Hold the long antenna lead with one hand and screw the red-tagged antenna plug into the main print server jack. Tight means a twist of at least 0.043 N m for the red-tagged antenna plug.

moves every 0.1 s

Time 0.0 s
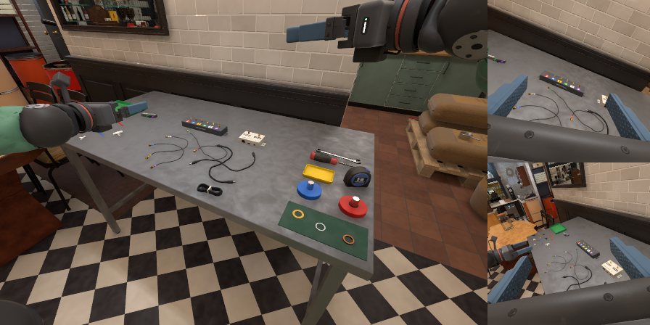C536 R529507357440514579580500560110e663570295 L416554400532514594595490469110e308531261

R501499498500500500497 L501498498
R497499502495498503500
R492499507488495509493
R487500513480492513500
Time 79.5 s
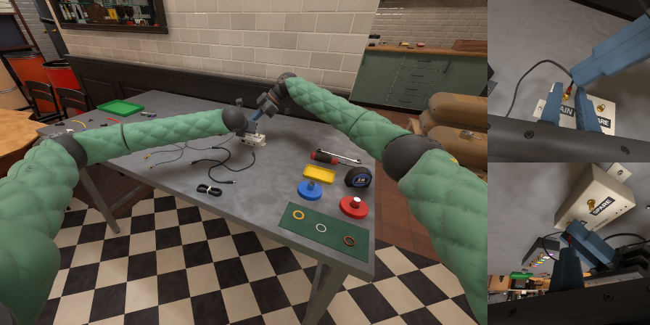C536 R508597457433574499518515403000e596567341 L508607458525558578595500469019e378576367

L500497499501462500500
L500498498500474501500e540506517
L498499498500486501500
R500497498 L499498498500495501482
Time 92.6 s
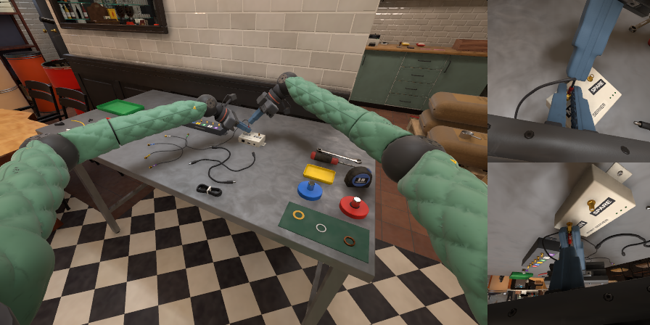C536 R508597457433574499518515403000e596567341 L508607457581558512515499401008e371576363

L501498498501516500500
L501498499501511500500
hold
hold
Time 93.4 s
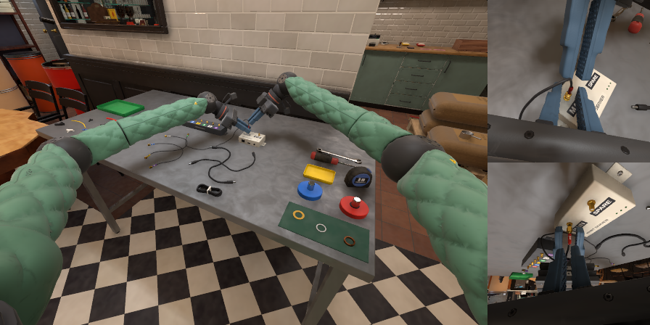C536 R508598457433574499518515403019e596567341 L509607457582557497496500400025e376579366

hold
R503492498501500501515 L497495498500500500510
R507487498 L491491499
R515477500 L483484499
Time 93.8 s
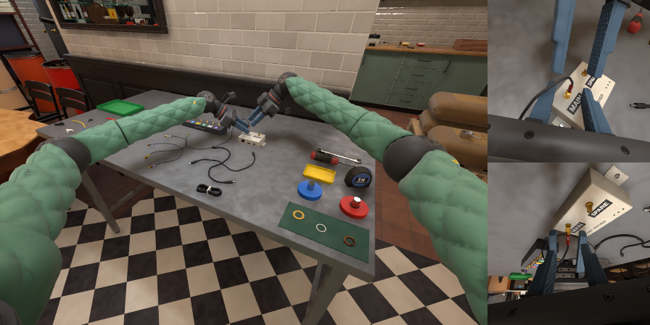C536 R509596457433574499519515403034e597567340 L507605457582557497496500400035e375578365

R523468500e497484502 L474475499
R528461499 L468467499
R531451500 L465460499
R528454499 L467460499
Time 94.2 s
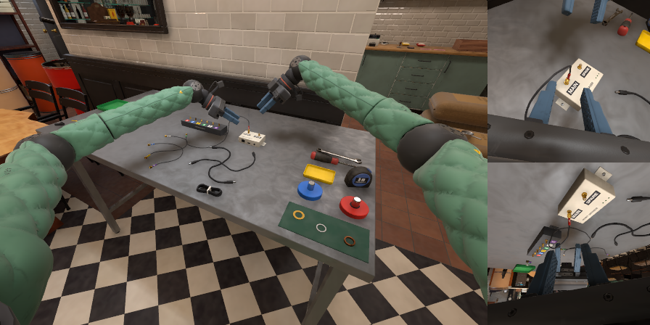C536 R520580457433574499518516403034e602558339 L494593457582557497497500400035e367573362

R522462499 L474466499
R514475499e487484505 L485478499e500491501
R506489499e485492505 L495490499e505496504
Le507504504
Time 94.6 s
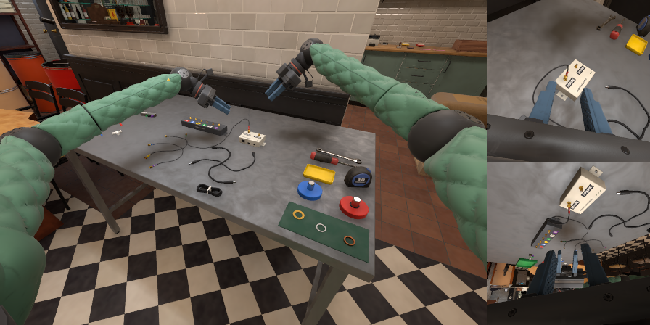C536 R527569458433574499518515403034e604552339 L486583458582557497496500400035e364569360

hold
hold
hold
hold
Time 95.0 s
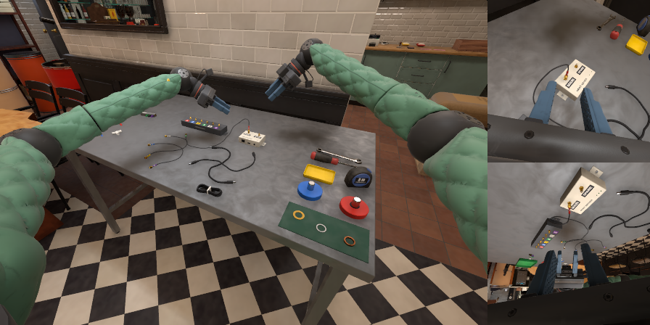C536 R527570457433574499518515403034e604552338 L486583458582557497496500400035e364569360

hold
R501498498
hold
hold
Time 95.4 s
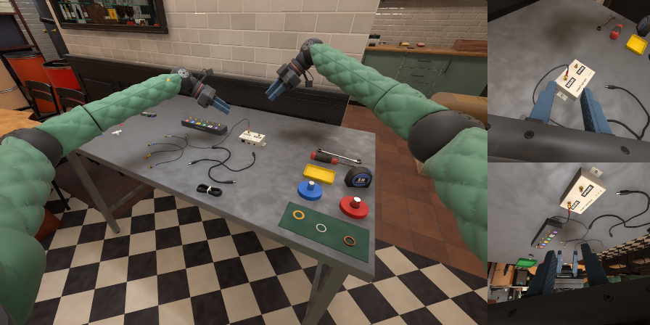C536 R527569457433574499518515403034e604552339 L486583458582557497496500400035e364569360

hold
hold
hold
hold
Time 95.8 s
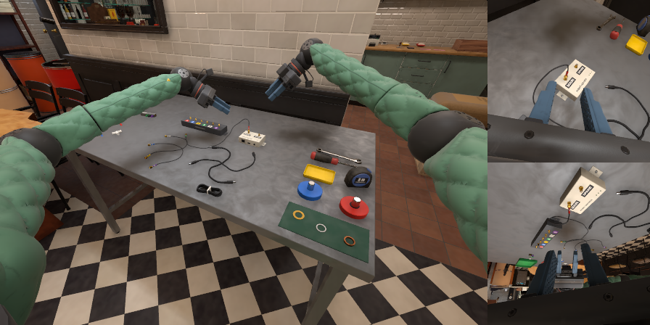C536 R527569457433574499518515403034e604552339 L486583458582557497496500400035e364569360

hold
hold
hold
hold
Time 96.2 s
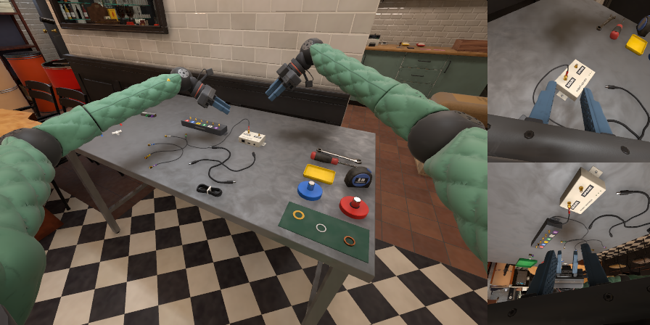C536 R527569457433574499518515403034e604552339 L486583458582557497496500400035e364569360

done
